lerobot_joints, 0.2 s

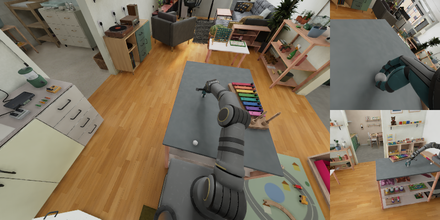R joints 6 62 20 53 -37 32 27, 725 45 28, -1 0 -100, 100 -6 -1, 21, tips 13 21 104, 21 55 105, 6 55 105. Torso joints 516. Base. Head 15 52. Camera 39 178 663, 58 16 -80, 26 -97 0
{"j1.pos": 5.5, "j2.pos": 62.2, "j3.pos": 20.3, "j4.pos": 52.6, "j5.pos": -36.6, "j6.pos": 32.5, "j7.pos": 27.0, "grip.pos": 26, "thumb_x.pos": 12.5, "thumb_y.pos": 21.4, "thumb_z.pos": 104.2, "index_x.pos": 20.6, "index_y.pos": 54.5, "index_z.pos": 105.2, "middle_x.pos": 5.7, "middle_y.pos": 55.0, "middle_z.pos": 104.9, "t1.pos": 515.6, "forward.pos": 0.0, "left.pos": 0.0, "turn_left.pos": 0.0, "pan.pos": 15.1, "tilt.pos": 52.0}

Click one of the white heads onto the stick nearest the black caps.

{"j1.pos": 7.3, "j2.pos": 55.0, "j3.pos": 18.5, "j4.pos": 59.0, "j5.pos": -36.0, "j6.pos": 33.2, "j7.pos": 31.2, "grip.pos": 7, "thumb_x.pos": 13.7, "thumb_y.pos": 37.2, "thumb_z.pos": 99.6, "index_x.pos": 19.1, "index_y.pos": 46.3, "index_z.pos": 102.7, "middle_x.pos": 5.4, "middle_y.pos": 48.1, "middle_z.pos": 102.7, "t1.pos": 515.7, "forward.pos": 0.0, "left.pos": -0.1, "turn_left.pos": 0.0, "pan.pos": 15.0, "tilt.pos": 52.0}
